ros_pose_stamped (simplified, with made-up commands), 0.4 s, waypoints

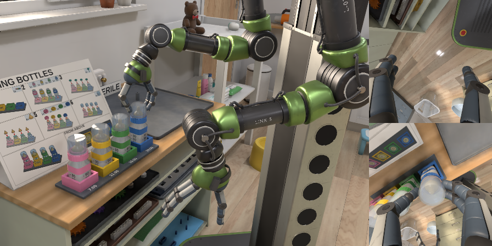R 374 -173 155, 0 0 -100, -91 -41 0, 42, tips 0 -29 144, 12 30 146, -12 31 146. L 257 219 23, 30 0 -95, -95 0 -30, 126, tips 0 75 145, 12 -74 147, -12 -74 147. Base. Camera 429 911 592, -18 -89 -41, -98 17 5
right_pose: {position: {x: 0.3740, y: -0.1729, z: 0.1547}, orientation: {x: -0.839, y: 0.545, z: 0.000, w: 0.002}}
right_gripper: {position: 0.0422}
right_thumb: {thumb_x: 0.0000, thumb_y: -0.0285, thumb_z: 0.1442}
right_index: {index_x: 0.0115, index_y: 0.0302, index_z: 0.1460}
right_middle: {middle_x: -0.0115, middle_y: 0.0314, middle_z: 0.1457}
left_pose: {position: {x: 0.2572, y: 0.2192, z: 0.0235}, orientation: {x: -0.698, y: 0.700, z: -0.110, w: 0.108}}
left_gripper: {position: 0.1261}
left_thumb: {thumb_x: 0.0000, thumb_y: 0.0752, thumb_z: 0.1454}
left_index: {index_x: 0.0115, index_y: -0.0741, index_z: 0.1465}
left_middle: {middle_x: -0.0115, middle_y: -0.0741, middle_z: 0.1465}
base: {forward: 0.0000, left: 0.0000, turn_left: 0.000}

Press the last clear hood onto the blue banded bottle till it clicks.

right_pose: {position: {x: 0.3746, y: -0.1731, z: 0.1418}, orientation: {x: -0.839, y: 0.545, z: -0.001, w: 0.003}}
right_gripper: {position: 0.0275}
right_thumb: {thumb_x: 0.0000, thumb_y: -0.0150, thumb_z: 0.1402}
right_index: {index_x: 0.0115, index_y: 0.0187, index_z: 0.1435}
right_middle: {middle_x: -0.0115, middle_y: 0.0199, middle_z: 0.1432}
left_pose: {position: {x: 0.2573, y: 0.2192, z: 0.0233}, orientation: {x: -0.698, y: 0.700, z: -0.109, w: 0.108}}
base: {forward: -0.0001, left: 0.0000, turn_left: 0.000}
